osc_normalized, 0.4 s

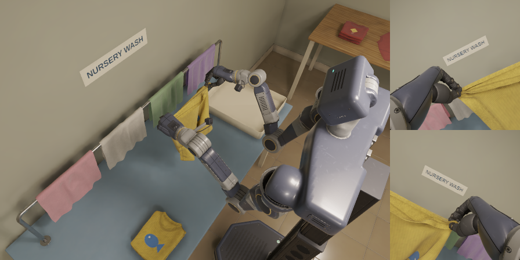R 595 -194 1313, 54 24 -81, 83 0 56, 0, tips 14 36 125, 23 48 125, 6 49 126, -10 43 56, -22 42 51. L 594 107 1312, 54 -25 -80, -83 -1 -56, 0, tips 16 -41 125, 24 -48 125, 9 -51 127, -10 -43 56, -22 -42 51. Base. Camera 89 646 2218, 34 -51 -79, -81 -59 3

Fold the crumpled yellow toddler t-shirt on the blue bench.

[-0.003, 0.000, 0.008, 0.000, 0.000, 0.000, 1.00, 0.000, 0.000, 0.000, 0.000, 0.000, 0.000, 0.000, 0.000, 0.000, 0.000, 0.000, 0.000, 0.000, 0.000, 0.000, -0.002, 0.001, 0.004, 0.000, 0.000, 0.000, 1.00, 0.000, 0.000, 0.000, 0.000, 0.000, 0.000, 0.000, 0.000, 0.000, 0.000, 0.000, 0.000, 0.000, 0.000, 0.000, 0.000, 0.000, 0.000]
